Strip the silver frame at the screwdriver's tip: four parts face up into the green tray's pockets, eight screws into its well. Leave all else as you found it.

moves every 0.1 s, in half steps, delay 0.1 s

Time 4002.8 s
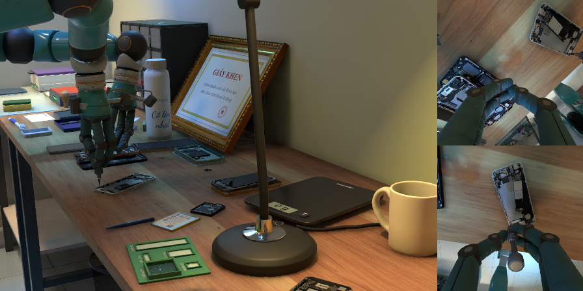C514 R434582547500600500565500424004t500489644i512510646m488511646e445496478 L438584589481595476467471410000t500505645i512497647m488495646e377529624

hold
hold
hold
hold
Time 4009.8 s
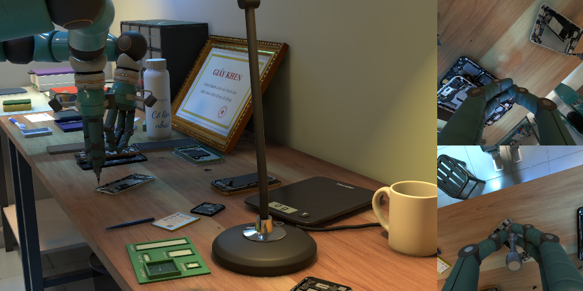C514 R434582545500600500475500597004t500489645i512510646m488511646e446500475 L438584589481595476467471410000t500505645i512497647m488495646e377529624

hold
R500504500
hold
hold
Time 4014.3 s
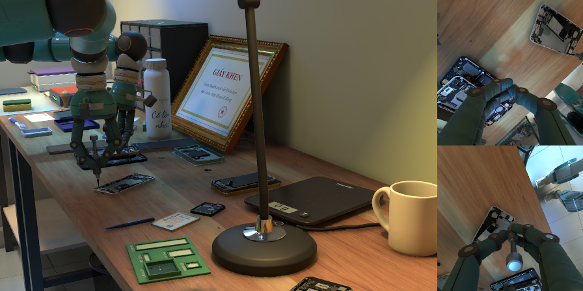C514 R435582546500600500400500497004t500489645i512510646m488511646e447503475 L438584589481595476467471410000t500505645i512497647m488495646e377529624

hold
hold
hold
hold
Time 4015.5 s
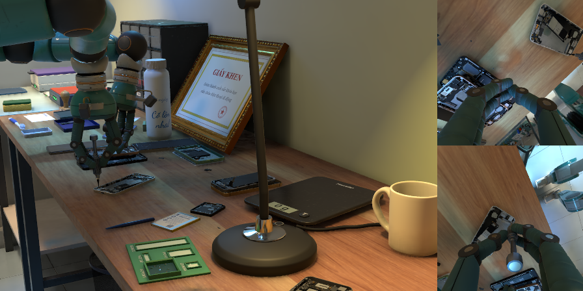C514 R435582546500600500400500495004t500489645i512510646m488511646e447503475 L438584589481595476467471410000t500505645i512497647m488495646e377529624

R500504500498420500500
R500504500498408500500e500504502
R500506502500402500500
R500506502500400500500
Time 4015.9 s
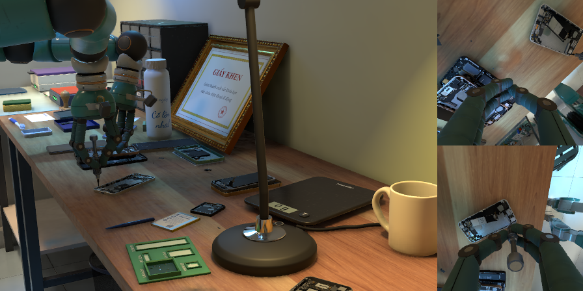C514 R435582546500600500427500432004t500489644i512510646m488511646e447503475 L438584589481595476467471410000t500505645i512497647m488495646e377529624

R500504500498400500500e500502502
R500504500498408500500
R500506500500440500500
hold
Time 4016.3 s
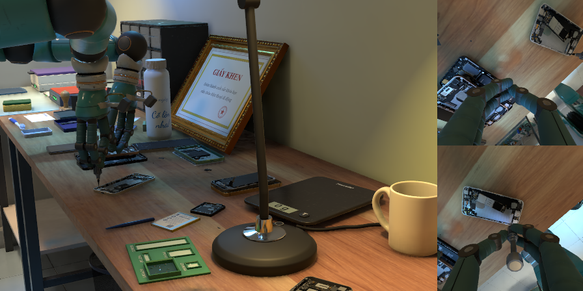C514 R435582547500600500476500403004t500489644i512510646m488511646e447504476 L438584589481595476467471410000t500505645i512497647m488495646e377529624

hold
hold
hold
hold
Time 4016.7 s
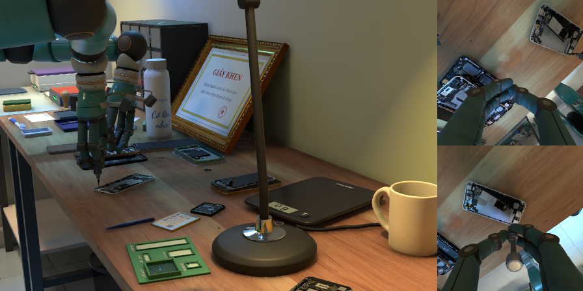C514 R435582547500600500481500402004t500489644i512510646m488511646e447504476 L438584589481595476467471410000t500505645i512497647m488495646e377529624

R500500498
R500496498
R500496500
hold
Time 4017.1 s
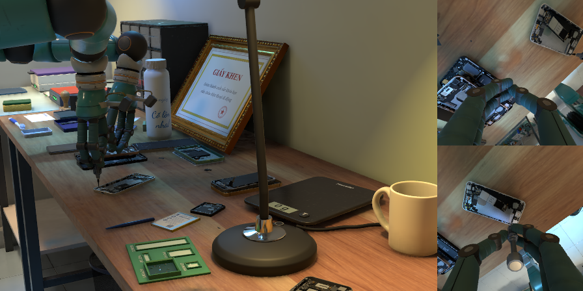C514 R434582546500600500480500402004t500489645i512510646m488511646e447504475 L438584589481595476467471410000t500505645i512497647m488495646e377529624

hold
R500502500
R500504500
R500506500
hold
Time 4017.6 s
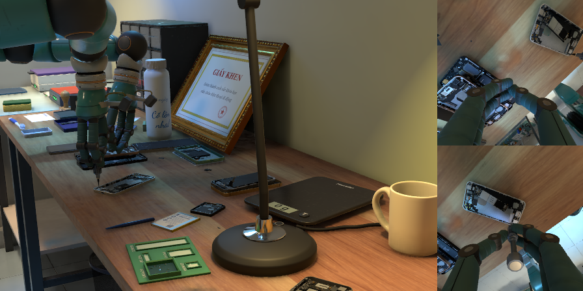C514 R434582547500600500480500402004t500489645i512510646m488511646e447504475 L438584589481595476467471410000t500505645i512497647m488495646e377529624

R500504500
hold
hold
hold
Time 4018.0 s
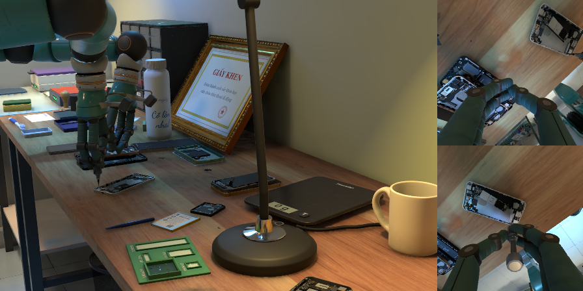C514 R435582547500600500480500402004t500489644i512510646m488511646e447504476 L438584589481595476467471410000t500505645i512497647m488495646e377529624

hold
hold
hold
R500500500
R500496500
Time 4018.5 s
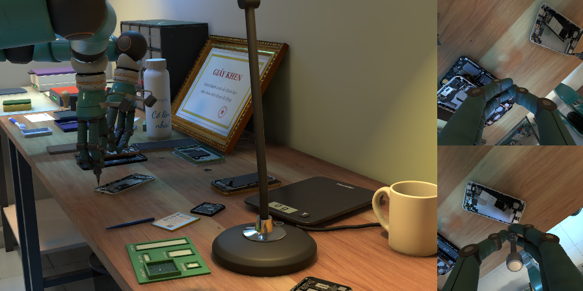C514 R434582547500600500480500402004t500489644i512510646m488511646e447504476 L438584589481595476467471410000t500505645i512497647m488495646e377529624

hold
hold
hold
R502502500
R502504500
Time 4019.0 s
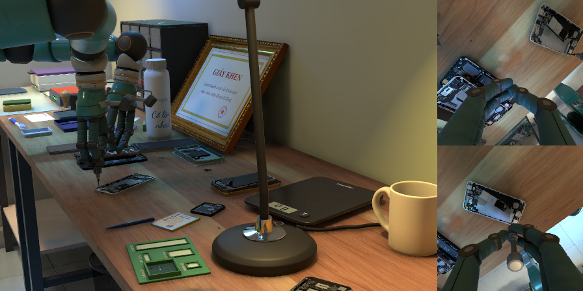C514 R435582547500600500480500402004t500489645i512510646m488511646e447504476 L438584589481595476467471410000t500505645i512497647m488495646e377529624

R500504500
R498504500
hold
R500504498
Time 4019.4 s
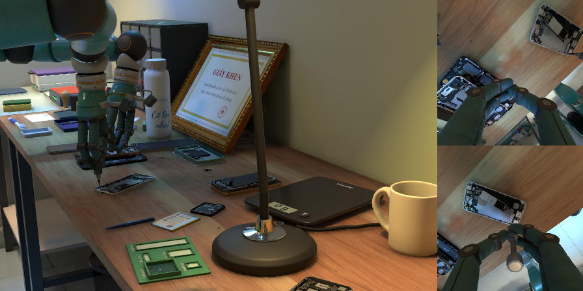C514 R435582547500600500480500402004t500489644i512510646m488511646e447504476 L438584589481595476467471410000t500505645i512497647m488495646e377529624

hold
hold
R500504500
hold
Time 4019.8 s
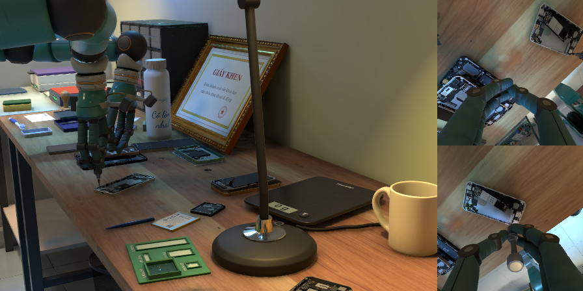C514 R435582547500600500480500402004t500489644i512510646m488511646e447504475 L438584589481595476467471410000t500505645i512497647m488495646e377529624

R500500500
R500496500
R500496500
hold
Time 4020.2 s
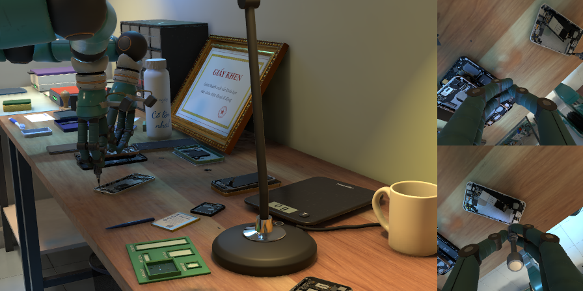C514 R435582547500600500480500402004t500489644i512510646m488511646e447504476 L438584589481595476467471410000t500505645i512497647m488495646e377529624

hold
R500502500
R500504500
R500506500
R500504500
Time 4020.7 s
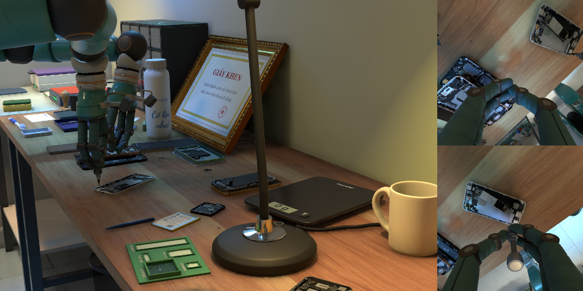C514 R435582547500600500480500402004t500489644i512510646m488511646e447504475 L438584589481595476467471410000t500505645i512497647m488495646e377529624

hold
R500506498
hold
hold
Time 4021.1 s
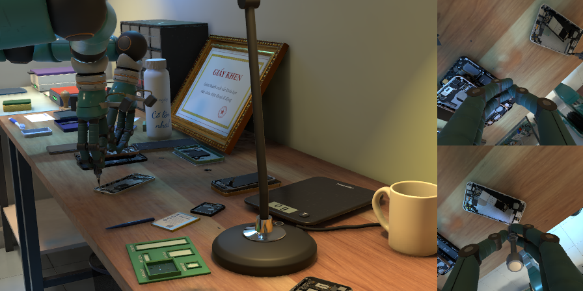C514 R435582547500600500480500402004t500489644i512510646m488511646e447505475 L438584589481595476467471410000t500505645i512497647m488495646e377529624

R500504500
hold
hold
R500502498
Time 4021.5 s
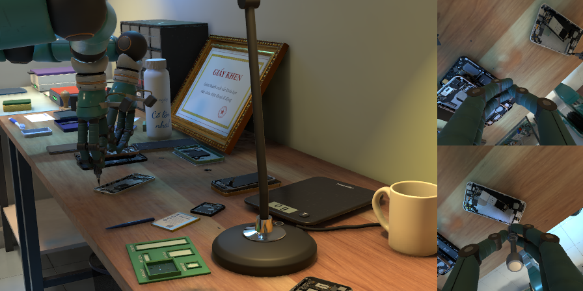C514 R435582547500600500480500402004t500489644i512510646m488511646e447505476 L438584589481595476467471410000t500505645i512497647m488495646e377529624

R500500498
R500500500
R500496500
R500494500
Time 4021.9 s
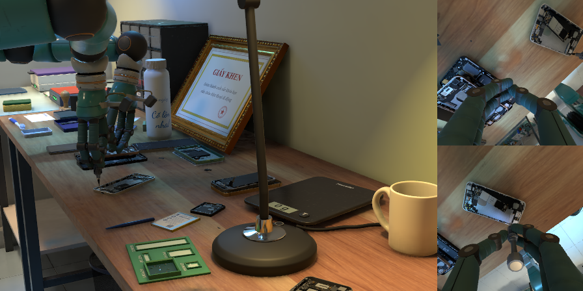C514 R435582546500600500480500402004t500489644i512510646m488511646e447504475 L438584589481595476467471410000t500505645i512497647m488495646e377529624

R500490500
R500490500
R500492500500526500500e498490502
R500496500500566500500e498488502
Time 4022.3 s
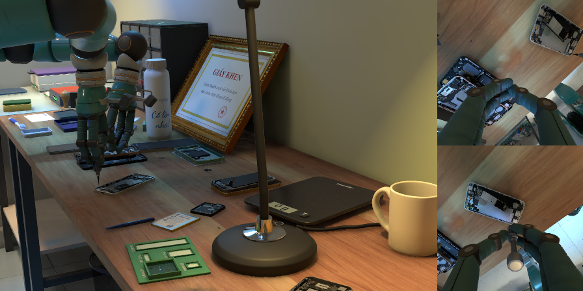C514 R435580546500600500478500402004t500489644i512510646m488511646e447504475 L438584589481595476467471410000t500505645i512497647m488495646e377529624

R502498500500592500500
R502500498500600500500
R502500498500602500500e500496498
R500500498500604500500
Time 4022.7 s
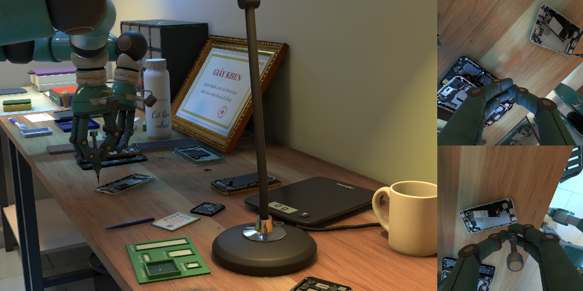C514 R435580546500600500417500444004t500489644i512510646m488511646e446502475 L438584589481595476467471410000t500505645i512497647m488495646e377529624

R500500498500604500500e498492502
R500500498500602500500
R500500498502602500500e498490500
R500500498500602500500
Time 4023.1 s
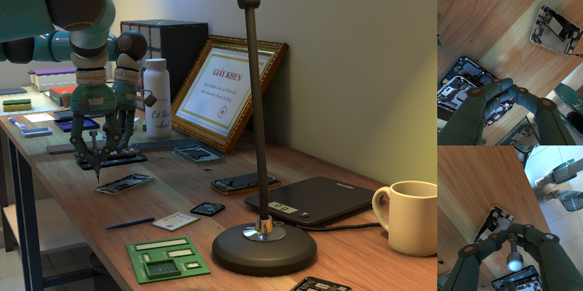C514 R435580546500600500401500517004t500489644i512510646m488511646e446500475 L438584589481595476467471410000t500505645i512497647m488495646e377529624

R500498498500602500500
R498500500500602500500e498490502
R498500500500602500500
R498500500500604500500
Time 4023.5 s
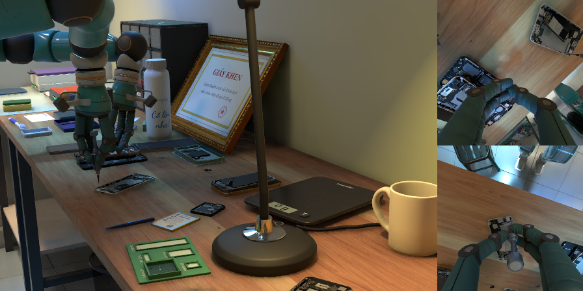C514 R435580545500600499440500580004t500489644i512510646m488511646e446499476 L438584589480595476467471410000t500505645i512497647m488495646e377529624

R498498500500602500500
R498500500500602500500e498492502
R498500500500576500500
R500500500500536500500
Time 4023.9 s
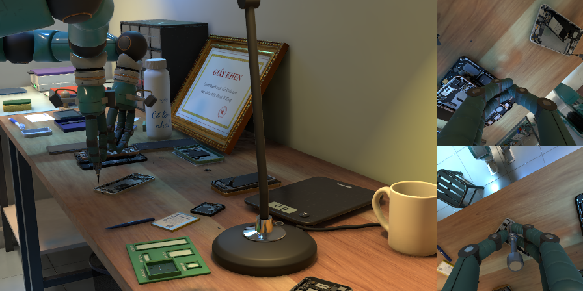C514 R434580546499600499499501600004t500489644i512510646m488511646e446498476 L438584589481595476467471410000t500505645i512497647m488495646e377529624

hold
hold
R500500500500506498500
R498500500500544498500
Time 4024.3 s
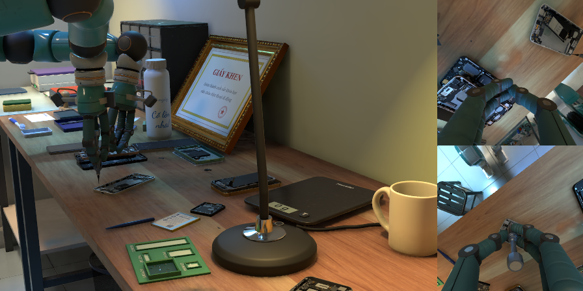C514 R434580545500600499510501600004t500489644i512510646m488511646e446498476 L438584589481595476467471410000t500505645i512497647m488495646e377529624

R498500500502582500500e498494502
R498500500502602500500
R498498502500606500500e497488507
R498500502500606500500
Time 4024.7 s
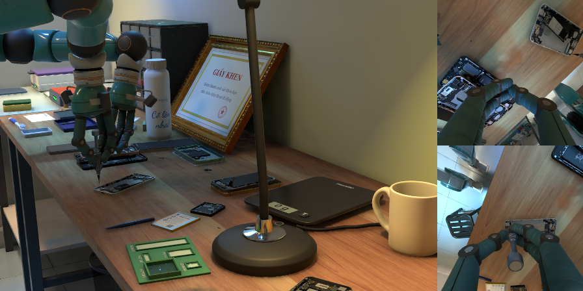C514 R434580546500600500563500578004t500489644i512510646m488511646e445497476 L438584589481595476467471410000t500505645i512497647m488495646e377529624

R500498502502608500500
R500500500502608500500e500492502
R500500502500606500500
R501500504500606500500e497490509
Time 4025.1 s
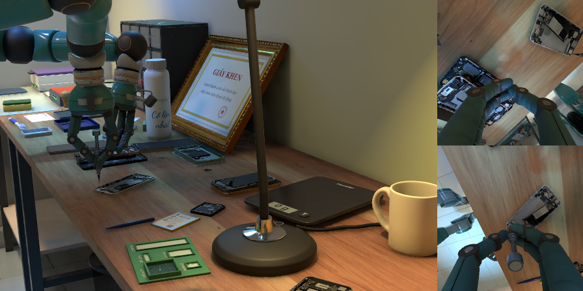C514 R434580546500600500600500501004t500489644i512510646m488511646e445495477 L438584589481595476467471410000t500505645i512497647m488495646e377529624

R501500504500606500500
R502498502502608500500e495486505
R502502500502600500500
R500502500500562500500
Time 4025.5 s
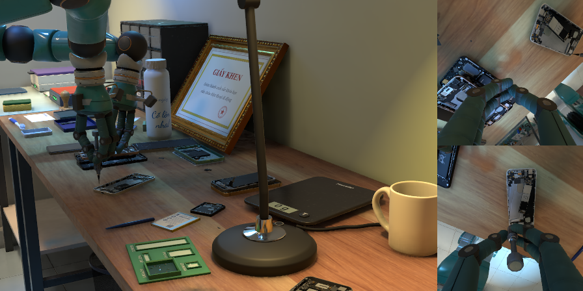C514 R434580547500600500572500431004t500489644i512510646m488511646e444492478 L438584589481595476467471410000t500505645i512497647m488495646e377528624

R498508498500524500500
R500510500500504500500
R500508500
R500506500
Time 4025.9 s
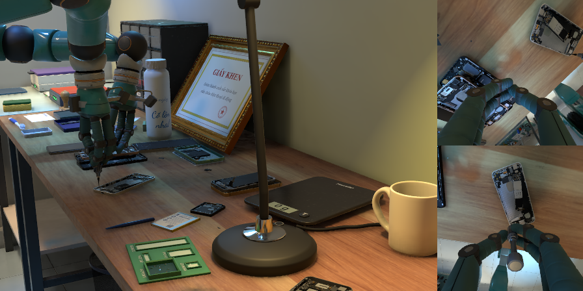C514 R434582546500600500565500424004t500489644i512510646m488511646e444493479 L438584589481595476467471410000t500505645i512497647m488495646e377528624

R500504500
R500504500
R500504500
hold
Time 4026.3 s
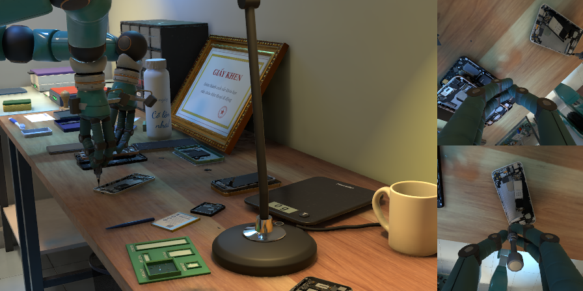C514 R434582547500600500565500424004t500489644i512510646m488511646e444493479 L438584589481595476467471410000t500505645i512497647m488495646e377528624

hold
hold
R500504498500470500500
R500504498500440500500e502504500
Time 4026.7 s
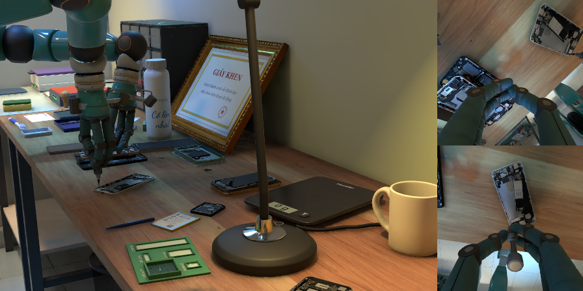C514 R434582547500600500571500429004t500489644i512510646m488511646e444494479 L438584589481595476467471410000t500505645i512497647m488495646e377528624

R498502498498416500500
R497502496498402500500
R499504496500396500500e503508495
R499504496500396500500
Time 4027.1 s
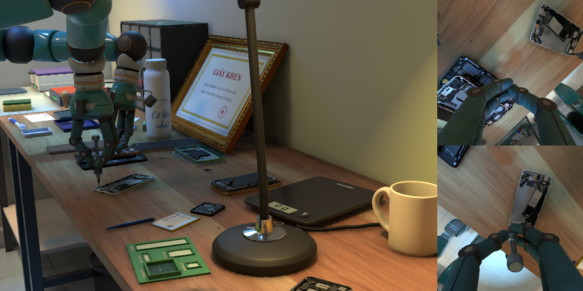C514 R434583546500600500599500488004t500489644i512510646m488511646e445495478 L438584589481595476467471410000t500505645i512497647m488495646e377529624

R497502496498396500500
R500504498498394500500e503508493
R500504498498394500500
R499504496500402500500
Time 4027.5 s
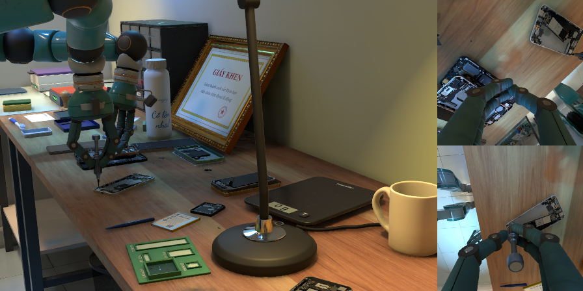C514 R434582546500600500585500552004t500490644i512510646m488511646e445496477 L438584589481595476467471410000t500505645i512497647m488495646e377529624

R499504496500438502500e501504496
hold
R500504500498496500500
hold
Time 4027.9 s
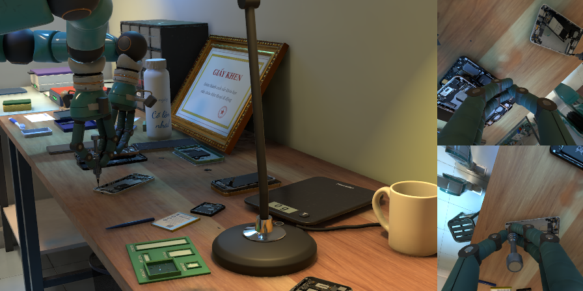C514 R433582545500600500561500579004t500490644i512510646m488511646e445497477 L438584589481595476467471410000t500505645i512497647m488495646e377529624

hold
R502498498
R500494500
hold
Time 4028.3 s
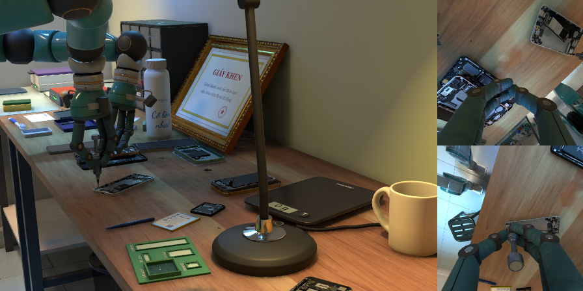C514 R434582545500600499561501580004t500489644i512510646m488511646e445497477 L438584589481595476467471410000t500505645i512497647m488495646e377529624

hold
R502500500
R502502500
R500504500
R500504500
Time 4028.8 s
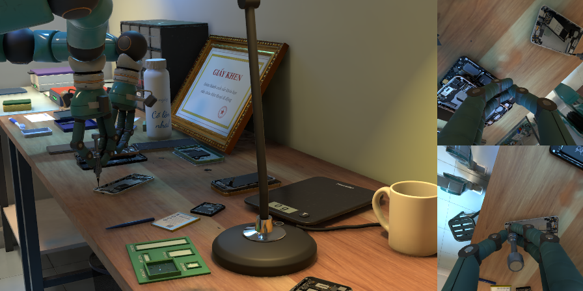C514 R434582545500600499561501580004t500489644i512510646m488511646e445497477 L438584589481595476467471410000t500505645i512497647m488495646e377529624

R500504500
R500504500
hold
hold
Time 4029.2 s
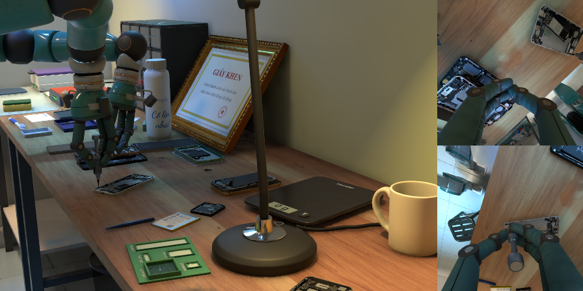C514 R434582545500600499561501580004t500490644i512510646m488511646e445497477 L438584589481595476467471410000t500505645i512497647m488495646e377529624

hold
R500498500
R500494500
hold
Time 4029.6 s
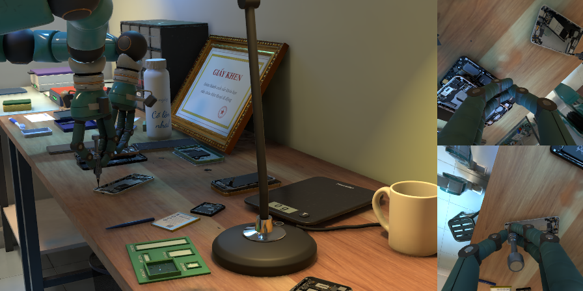C514 R434582545500600499561501580004t500489644i512510646m488511646e445497477 L438584589481595476467471410000t500505645i512497647m488495646e377529624

Rt500520490m500481491
R500498498
R501500496
hold
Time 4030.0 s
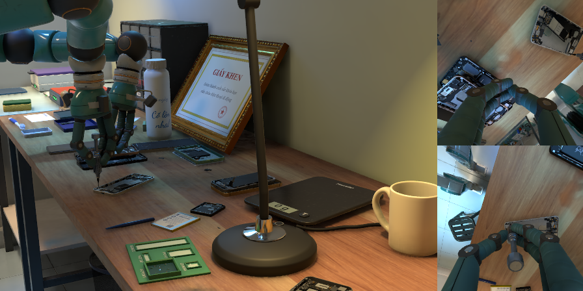C514 R434582545500600499561501580004t500489645i512510646m488511646e445497476 L438584589481595476467471410000t500505645i512497647m488495646e377529624

R500504500
R500504500
R500504500
R500504500
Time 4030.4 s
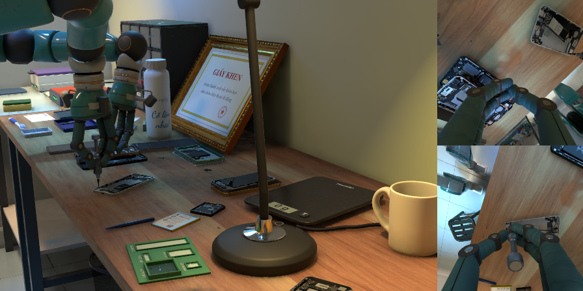C514 R434582545500600499561501580004t500489645i512510646m488511646e445497476 L438584589481595476467471410000t500505645i512497647m488495646e377529624

hold
R500504500
hold
hold
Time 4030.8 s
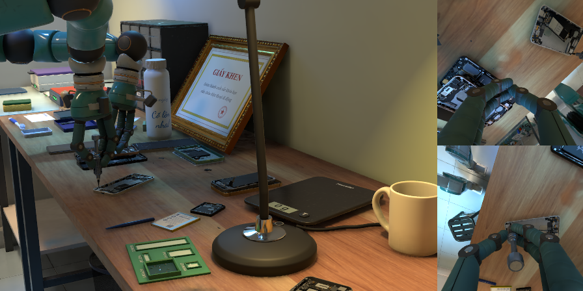C514 R434582545500600499561500580004t500489645i512510646m488511646e445497477 L438584589481595476467471410000t500505645i512497647m488495646e377529624

hold
hold
hold
R500498500
R500494500
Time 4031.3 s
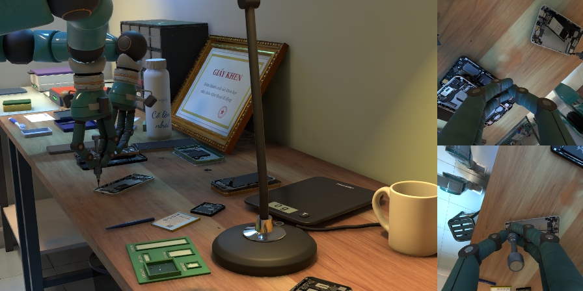C514 R434582545500600499561501580004t500489645i512510646m488511646e445497477 L438584589481595476467471410000t500505645i512497647m488495646e377529624

hold
R498498500
hold
R500502500
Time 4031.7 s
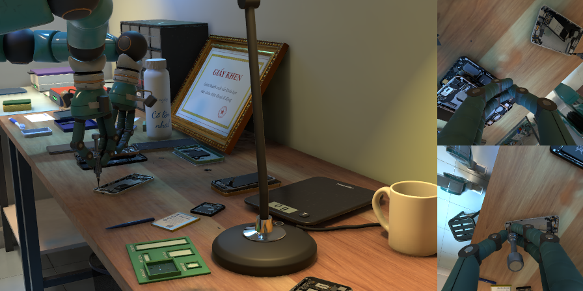C514 R434582545500600499561501580004t500489645i512510646m488511646e445497476 L438584589481595476467471410000t500505645i512497647m488495646e377529624

R500504500
R500506500
R500504500
R500504500
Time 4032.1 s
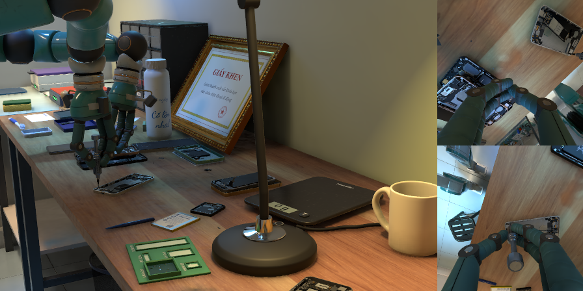C514 R434582545500600499561501580004t500489645i512510646m488511646e445497477 L438584589481595476467471410000t500505645i512497647m488495646e377529624

hold
hold
hold
hold
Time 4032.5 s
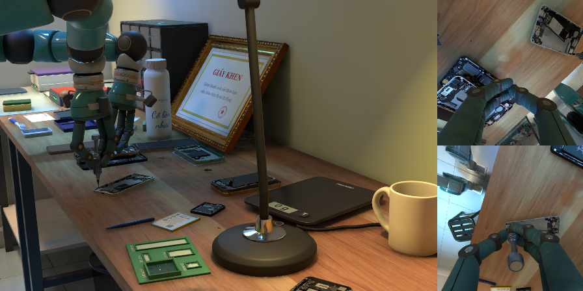C514 R434582545500600499561500580004t500489645i512510646m488511646e445497477 L438584589481595476467471410000t500505645i512497647m488495646e377529624

hold
hold
hold
hold
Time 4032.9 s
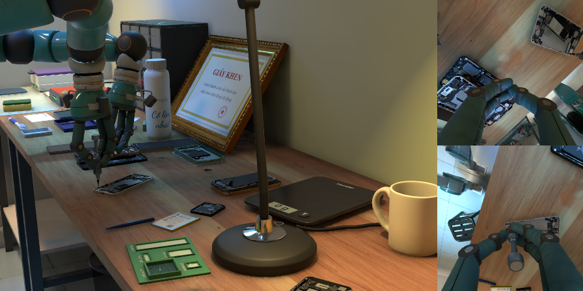C514 R434582545500600499561501580004t500489645i512510646m488511646e445497477 L438584589481595476467471410000t500505645i512497647m488495646e377529624

hold
hold
hold
hold
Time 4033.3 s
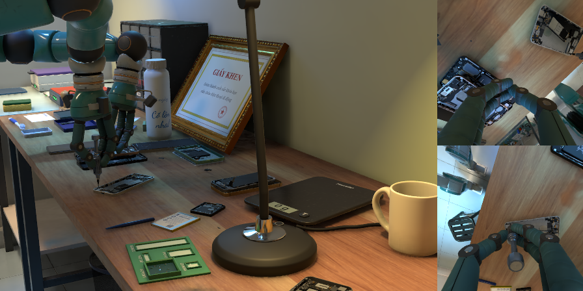C514 R434582545500600499561501580004t500489645i512510646m488511646e445497477 L438584589481595476467471410000t500505645i512497647m488495646e377529624

hold
hold
R500504498500470500500
R502504498500438500500e501500494
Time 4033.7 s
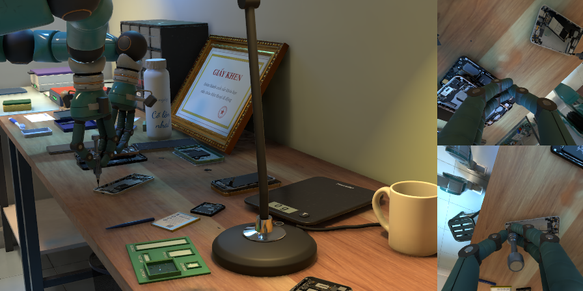C514 R434582545500600499559500581004t500489645i512510646m488511646e446498476 L438584589481595476467471410000t500505645i512497647m488495646e377529624

R502504498500414500500
R502504498498402500500
R502504498498396500500e502508498
R504504497500394500500
